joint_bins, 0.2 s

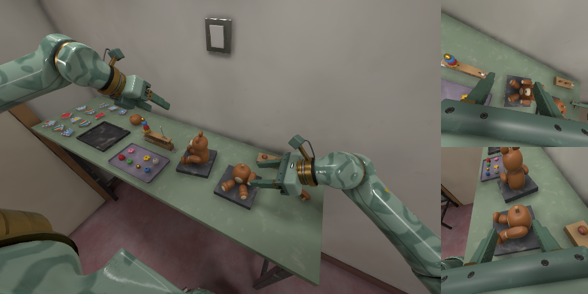R joints 58 24 -56 103 -119 70 -51, 475 56 103, 1 82 -57, 100 -1 1, 63. L joints 118 95 -95 123 -115 73 20, 482 410 234, 62 -16 -76, 8 -96 27, 70. Torso joints 258. Base. Head 26 45. Camera 173 36 495, 64 31 -71, 44 -90 0

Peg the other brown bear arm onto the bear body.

136 130 131 134 130 134 135 146 128 128 128 128 128 128 128 162 128 128 128 128 128 128
